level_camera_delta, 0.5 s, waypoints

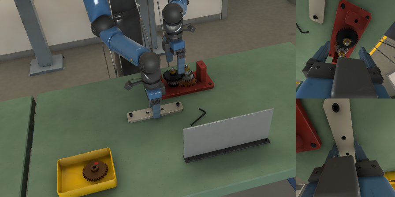R -50 793 909, 0 100 0, 22 0 -98, 52. L 46 691 1069, 0 100 -1, -39 1 92, 94. Base. Camera 807, -6 63 78, 100 10 0

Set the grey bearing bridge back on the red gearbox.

R501459501500500500490 L565483515500419500432 B500500500
